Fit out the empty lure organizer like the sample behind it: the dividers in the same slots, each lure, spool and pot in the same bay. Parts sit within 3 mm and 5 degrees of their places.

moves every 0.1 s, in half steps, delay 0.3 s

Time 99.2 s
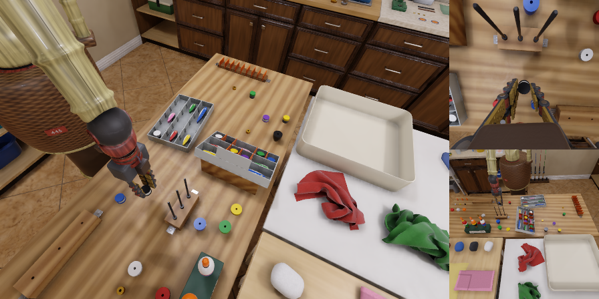C554 R446655321500600499467499406028e407493356

R493498636
R496498636
R494498635
R494498635
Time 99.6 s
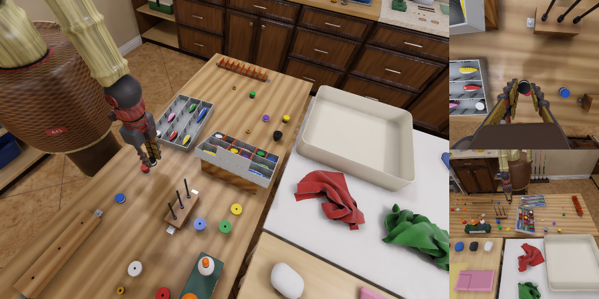C554 R445655352500600499466499406028e410489371

R495500632
R494508618
R495516596
R497522562
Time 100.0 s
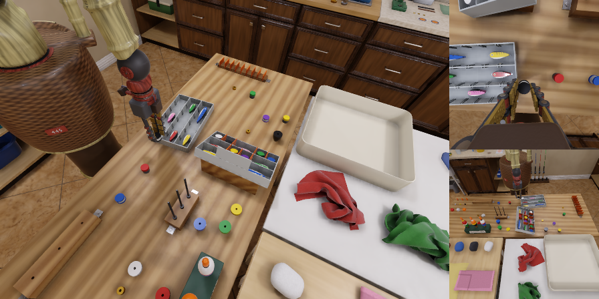C554 R444655376500600498466499406028e413486388

R498522534
R498514514
hold
hold
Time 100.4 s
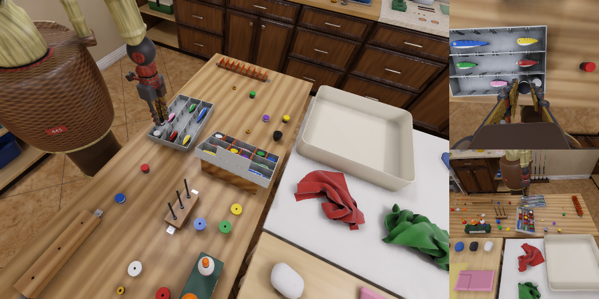C554 R443658399500600499467499406028e416488401

hold
hold
R498512501
R496526501
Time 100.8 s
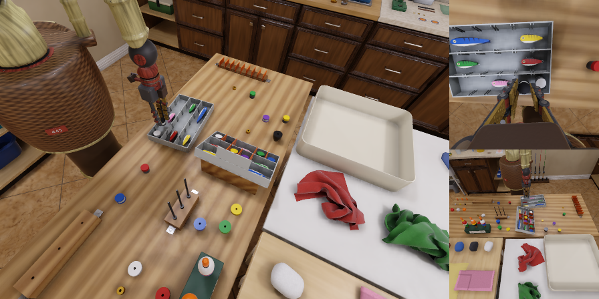C554 R443660401500600500466500406028e417490402

R496538501
R497536500
R496530501
R496518501502500499510
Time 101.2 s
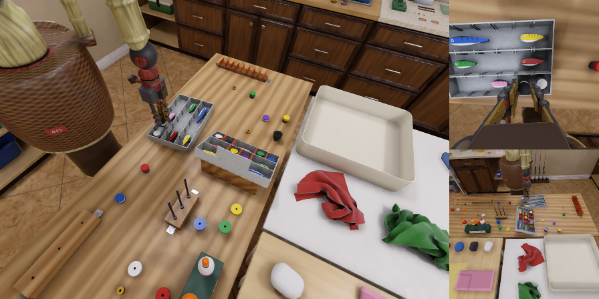C554 R443663401500600500466500406028e419493402

R496506501500500500504
hold
hold
hold
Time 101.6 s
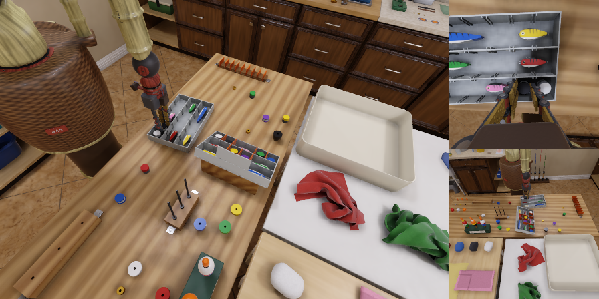C554 R443670401500600500467500406028e423498402

hold
hold
hold
R497480502
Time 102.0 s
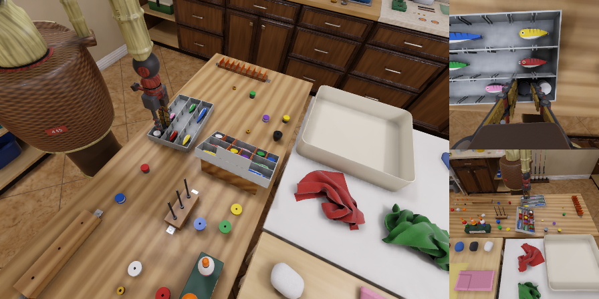C554 R443670401500600500466500406032e423499402

R498462501
R498446501
R496446498500500500513
R496454488
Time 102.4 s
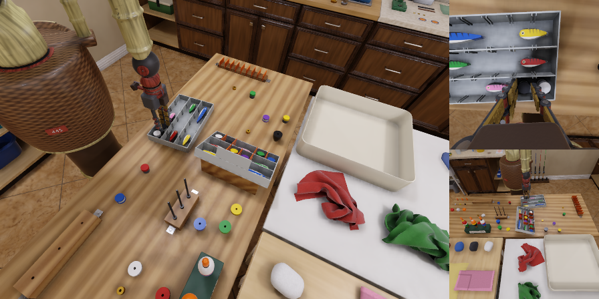C554 R443668401500600500466500406032e422498402

R494466472
R488480441
R486486412
R481492386
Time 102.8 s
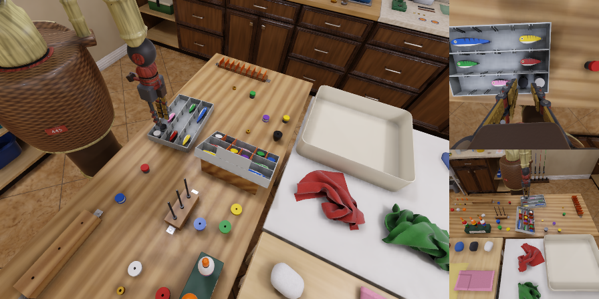C554 R443659399500600500467500406032e417489401

R480494375
R478498371
R477502374
R481508389
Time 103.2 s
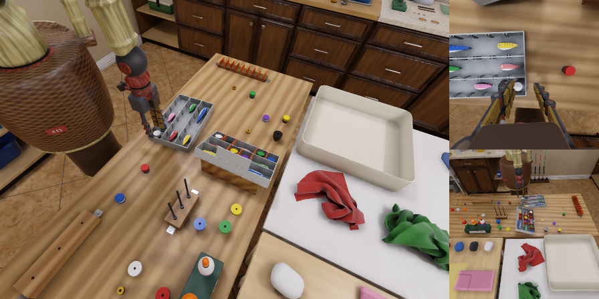C554 R440657380500600500467500406045e413487390

R484514409
R488520441
R492522466
R496514488
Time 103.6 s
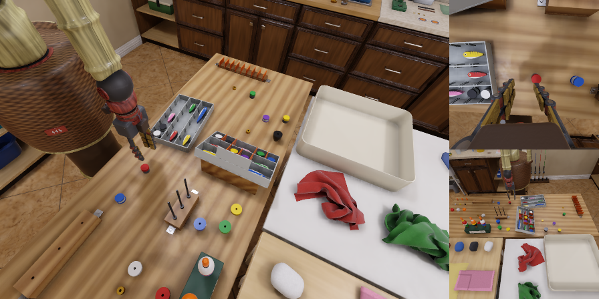C554 R437658356500600501466501406045e409489372

hold
hold
hold
hold
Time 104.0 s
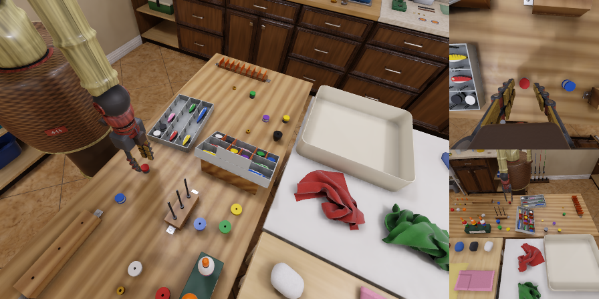C554 R436662350500600500466500406045e409493365

R494510499
R494524499
R494536502
R497536502
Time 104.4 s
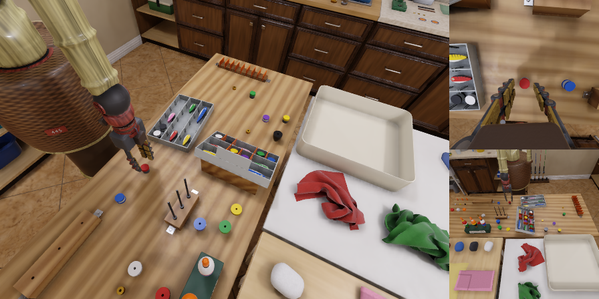C554 R436662350500600500466500406045e409493366

R497528502
R497516500
R497506500
hold
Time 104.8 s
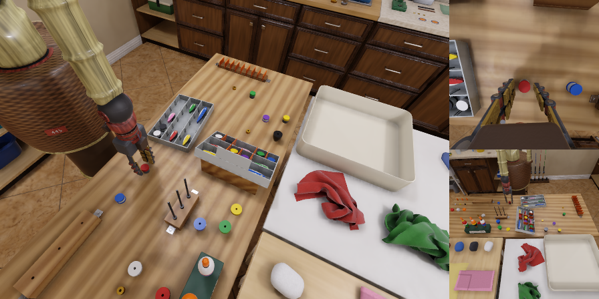C554 R435670350500600500466500406045e412498364

hold
R498496501500500500478
Re519502485
R498498501
hold
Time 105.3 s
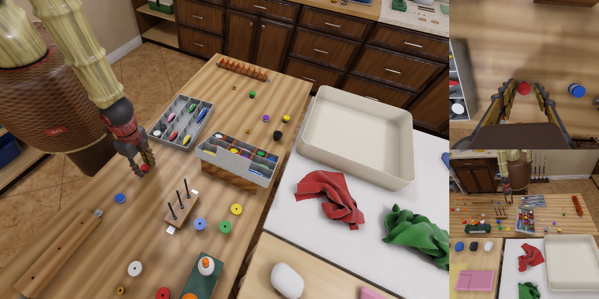C554 R435671350500600500466500406045e413501363

Re508502491
hold
hold
hold
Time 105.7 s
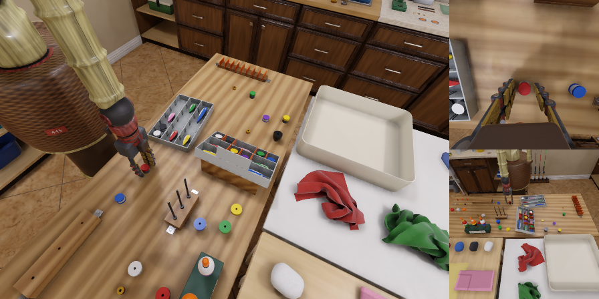C554 R435672350500600500466500406043e415501362

hold
hold
R496498501500500500495
hold
hold
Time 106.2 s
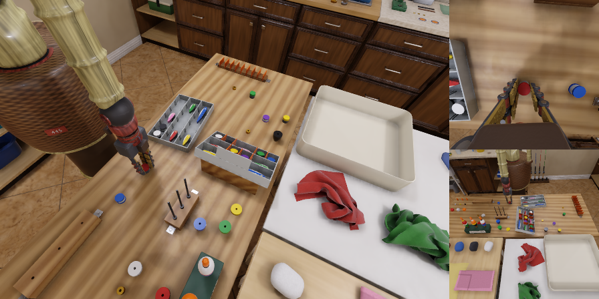C554 R435671350500600500467500406027e415501362

R498498501
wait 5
R498480501
R498462501
R504442509
R510436520
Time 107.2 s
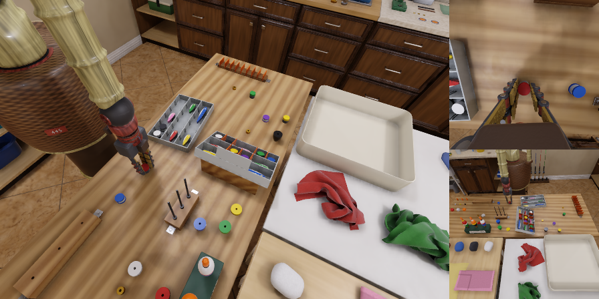C554 R435671350500600500466500406026e415501362

R529442541
R546454563
R564472587
R576484600502500499500
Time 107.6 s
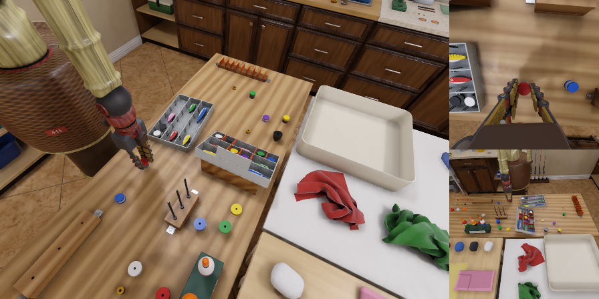C554 R437662351500600500467500406026e412492366

R581494607
R579496608
R579498608
R578500606
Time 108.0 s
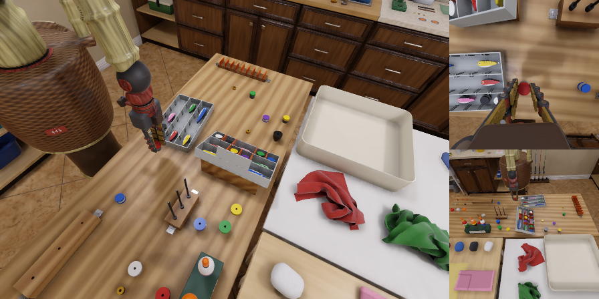C554 R449656367499600499466499406026e416488380

R570508595
R558516579
R537520552
R519522528
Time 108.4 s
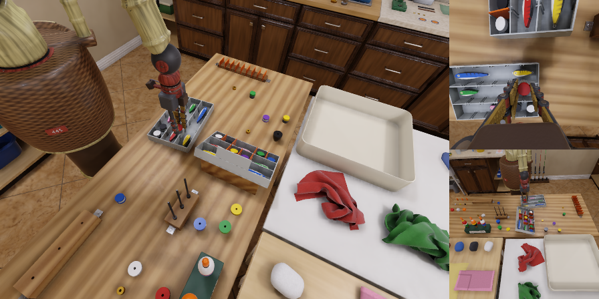C554 R465656389500600499466499406026e423491395

R504514509
R500504503
hold
hold
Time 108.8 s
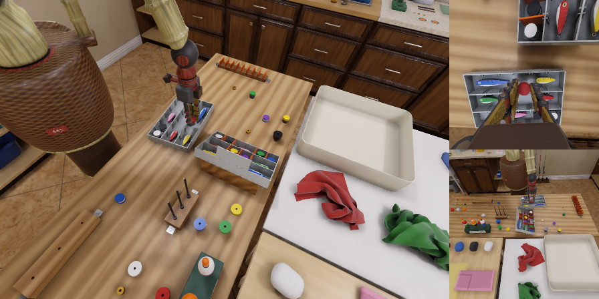C554 R474660401500600500466500406026e428496403

hold
R498510501
R497524500
R496538501
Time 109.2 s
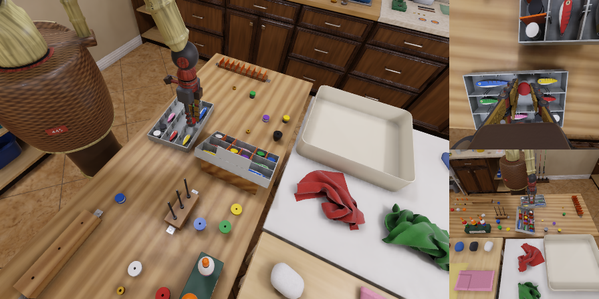C554 R474661401500600500466500406026e429497403

R496538501
R496528501
R498514501499500498510
R498504501500500500505
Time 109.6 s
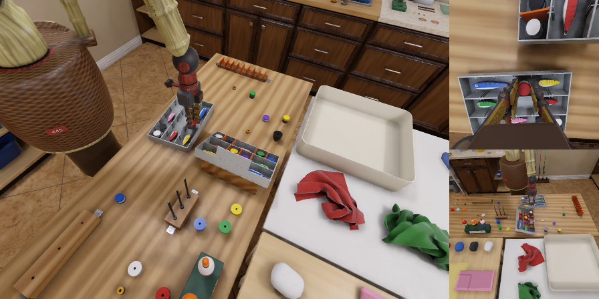C554 R475666401500600500466500406026e431501403

hold
hold
hold
hold
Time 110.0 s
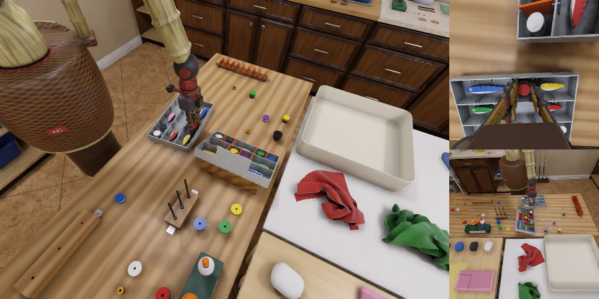C554 R475670401500600500466500406026e433505403

hold
hold
R497480500
R497464500
R498446501
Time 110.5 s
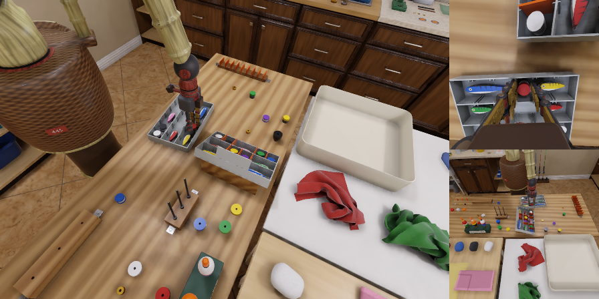C554 R475671401500600500466500406032e433505403

R496442501
R498446501
R497460500
R498478501
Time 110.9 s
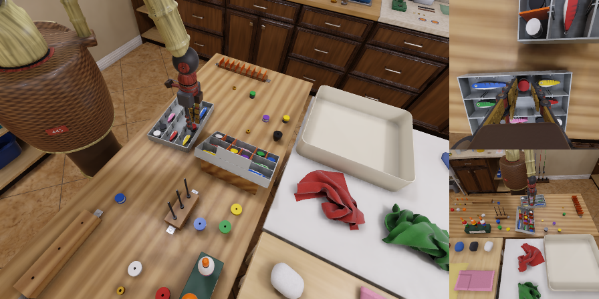C554 R474665401500600500466500406032e430500403

hold
hold
hold
hold
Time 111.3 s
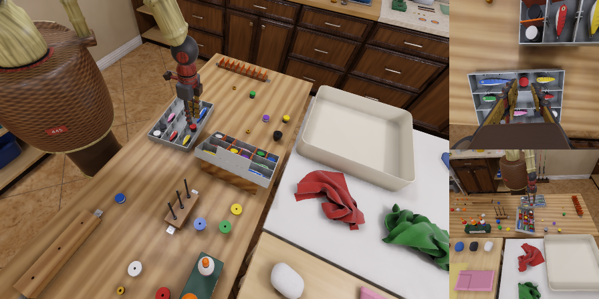C554 R474657401500600500466500406032e427494403

hold
R496496501
R496496501
R496496501
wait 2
B500501500
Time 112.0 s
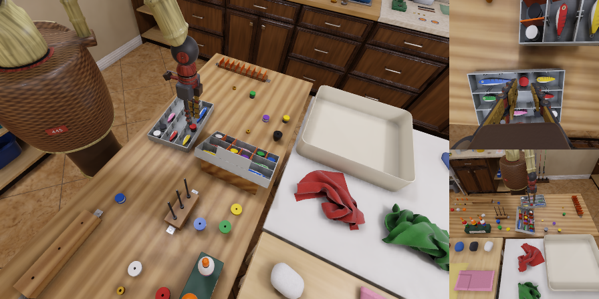C554 R474657401500600500466500406032e427494403

B498503500
B495506500
B492510500
B490513500
B487517500
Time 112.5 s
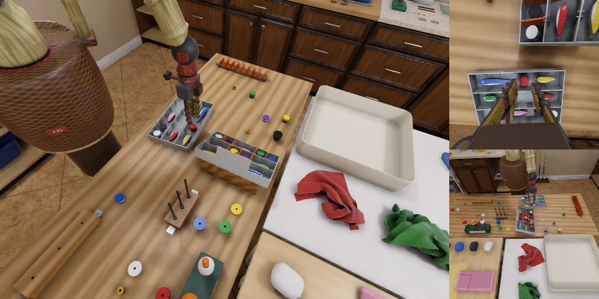C554 R475657401500600500466500406032e427494403

B485520500
B482523500
B480526500
B478528500
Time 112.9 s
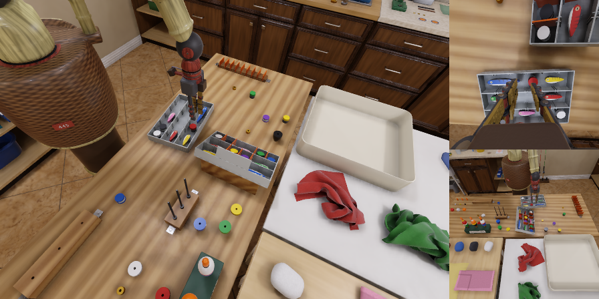C554 R477657407500600500466500406032e430494409

B477531500
B475533500
B474535499
B473536499
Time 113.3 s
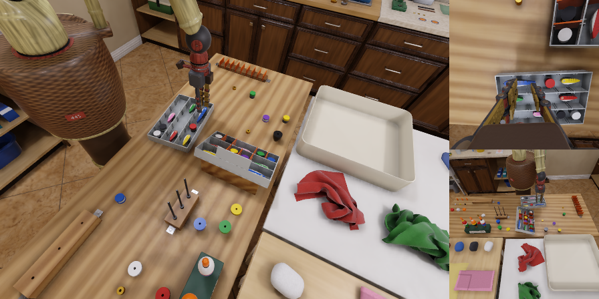C554 R484657420500600500466500406032e436494420

B472537500
B471538500
B470538500
B470539500
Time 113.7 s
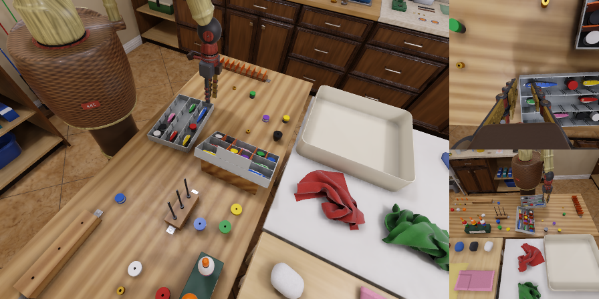C554 R492657436500600500466500406032e444494436

B470539500
B471539500
B471537500
B472536500
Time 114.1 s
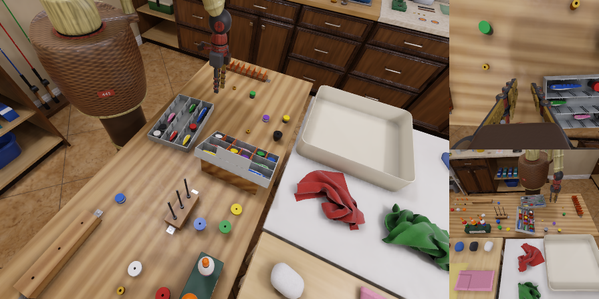C554 R501657454500600500466500406032e452494453

B473535500
B475534500
B477531500
B478529500
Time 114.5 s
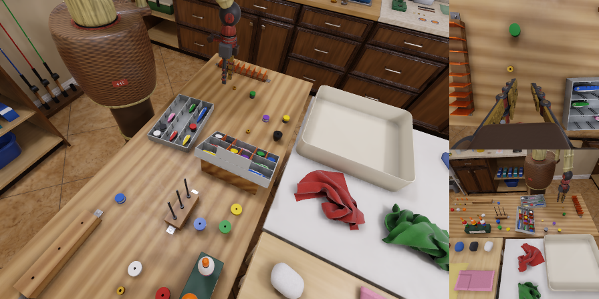C554 R509657470500600500466500406032e461494470

B480526500
B482524499
B484521499
B486518500
